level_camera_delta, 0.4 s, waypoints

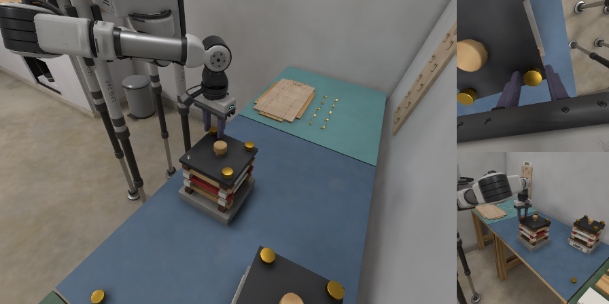R -19 419 533, 0 100 0, -80 0 61, 39. Base. Camera 613, 4 69 73, 100 -6 0

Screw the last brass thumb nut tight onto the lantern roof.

R497476495500500500500 B500500500
